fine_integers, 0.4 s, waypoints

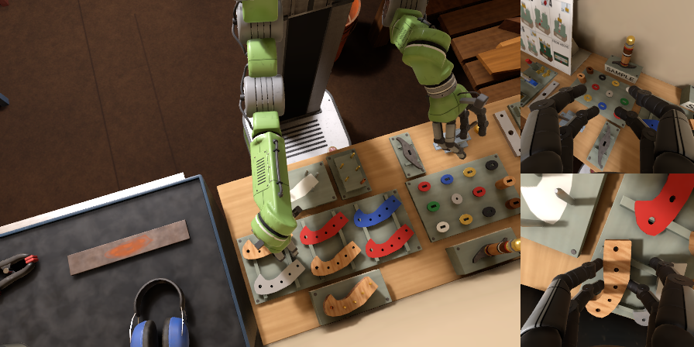R 515 -305 23, 0 0 -100, 91 42 0, 65, tips 18 -12 148, 18 69 147, -18 36 147, -18 -11 147. L 460 180 230, 68 36 -64, 47 -88 0, 60, tips 18 38 147, 18 -38 147, -18 -20 147, -18 20 147. Base. Camera 637 -368 1082, -28 8 -96, 30 95 -1
51491,-30545,2312,-16928,-26432,40,6538,1843,-1191,14780,1842,6947,14688,-1842,3587,14666,-1842,-1122,14672,45974,17977,23040,-25990,-6426,-12094,5970,1843,3809,14699,1843,-3761,14660,-1842,-1967,14691,-1842,1964,14693,0,0,0

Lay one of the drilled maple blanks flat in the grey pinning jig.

51494,-30550,3220,-16932,-26433,37,6196,1843,-816,14651,1842,6968,14672,-1842,2907,14588,-1842,-623,14500,45990,17977,23033,-25980,-6418,-12096,5930,1843,3792,14698,1842,-3724,14696,-1842,-1986,14717,-1842,1983,14719,-1,1,1
